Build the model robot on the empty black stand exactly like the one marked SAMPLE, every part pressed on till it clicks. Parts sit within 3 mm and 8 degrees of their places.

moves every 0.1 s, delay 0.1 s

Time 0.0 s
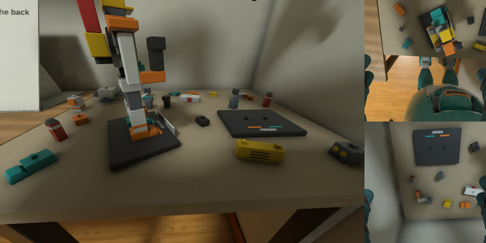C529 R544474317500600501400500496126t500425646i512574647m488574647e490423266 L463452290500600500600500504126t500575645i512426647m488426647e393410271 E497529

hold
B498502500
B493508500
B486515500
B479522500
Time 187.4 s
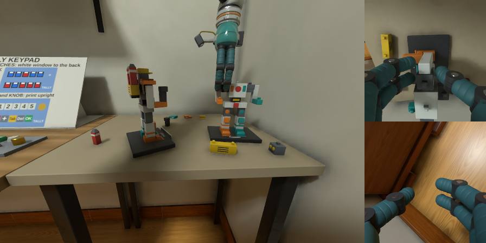C517 R539665157484579440443542571025t500478645i512521647m488521647e538549216 L522500340496600494520506598024t500521645i512480646m488480647e461424308 E516517

L500483500
L500483500e501492495
L500488502501500499500
L500494504502500499500
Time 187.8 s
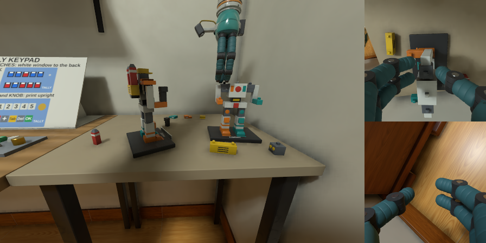C517 R539665157484579440443542571025t500478645i512521647m488521647e538549215 L522493340497600495520505598024t500521645i512480646m488480647e461421306 E516517

L499499505503500498500
L499501506504500498500
L498501504503500499500
L500500502
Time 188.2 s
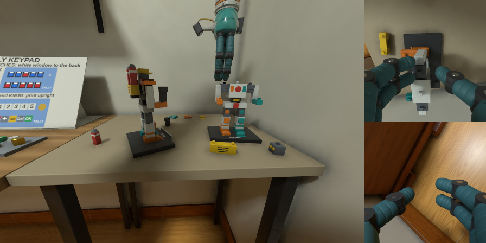C517 R539665157484579440443542571025t500478645i512521647m488521647e538549215 L522493343499600499521501598024t500521645i512480646m488480647e459420306 E516517

hold
L500500500
Lt500496500i500504500m500506499
hold
Lt500496500i500504500m500506499
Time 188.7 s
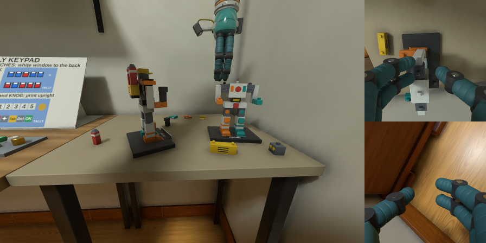C517 R539665157484579440443542571025t500478645i512521647m488521647e538549215 L522493343499600500521500598021t500520645i512481646m488482647e459420306 E516517

Lt500496500i500504500m500505500
Lt500496500i500504500m500505500
Lt500496500i500504500
Lt500496500i500504500m500503500
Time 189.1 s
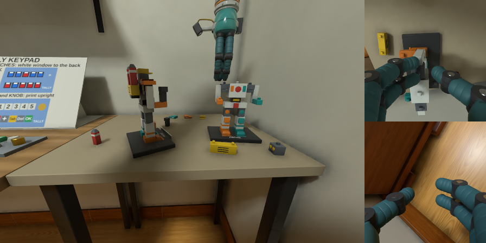C517 R539665157484579440443542571025t500478645i512521647m488521647e538549215 L522493343499600500521500598011t500515645i512486646m488488647e459420306 E516517

Lt500499500i500501500m500501500
Lt500493497i500505498m500506498
Lt500498500i500502500m500501500
Lt500494498i500505498m500505498
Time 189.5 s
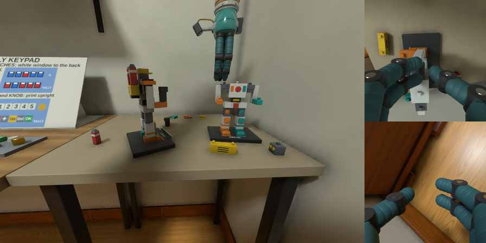C517 R539665157484579440443542571025t500478645i512521647m488521647e538549215 L522493343499600500520500598002t500510644i512490646m488491646e459420306 E516517

Lt500490496i500509497m500508497
Lt500499500i500501500m500501500
Lt500496499i500503499m500504499
Lt500506503i500496502m500495502
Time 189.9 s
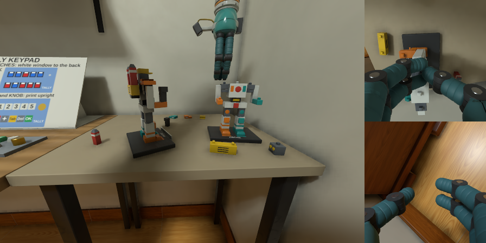C517 R539665157484579440443542571025t500478645i512521647m488521647e538549215 L522493343499600500520500598000t500506643i512494645m488495645e459420306 E516517

hold
hold
L500502500i500498501
L500504500500500499500
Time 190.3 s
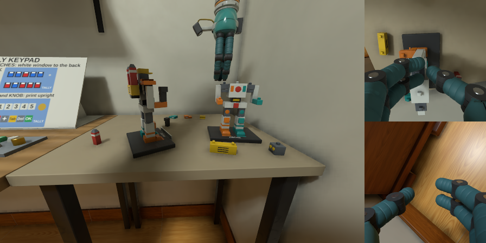C517 R539665157484579440443542571025t500478645i512521647m488521647e538549215 L522493343499600500521500598002t500510645i512491646m488491646e459420306 E516517

L498507501500500497500
L496509501500500495500
L495512500499500494500
L496513501499500494500
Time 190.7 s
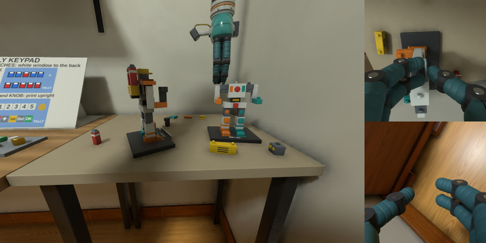C517 R539665157484579440443542571025t500478645i512521647m488521647e538549216 L521496343507600499520499598000t500511645i512491646m488495644e454421308 E516517

L497512501m500494504
Lm500491505
L502502500500500506500m500489506
L506494500501500511500m500487507
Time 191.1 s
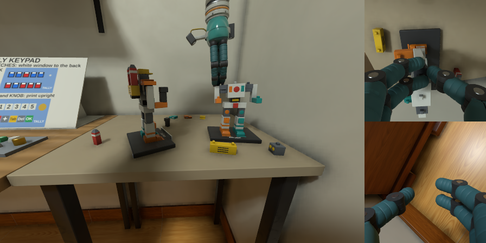C517 R539665157484579440443542571025t500478645i512521647m488521647e538549216 L521496343508600499520499598000t500511645i512491646m488496643e453421308 E516517

L505493500501500509500m500487506
L502495499m500490504
L500497499m500493503
hold
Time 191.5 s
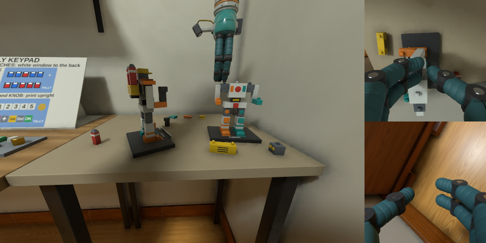C517 R539665157484579440443542571025t500478645i512521647m488521647e538549215 L522493343500600500520500598004t500511645i512491646m488487648e459420306 E516517

L500500500m500496501
Lm500497501
Lt500504500i500496500m500494500
Lt500511500i500489500m500486499
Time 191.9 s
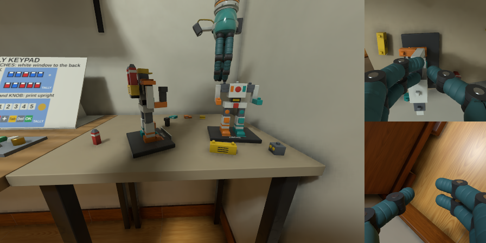C517 R539665157484579440443542571025t500478645i512521647m488521647e538549215 L522493343500600500520500598004t500511645i512491646m488487648e459420306 E516517

Li500489500m500484499
Lm500494498
Lm500502499
hold
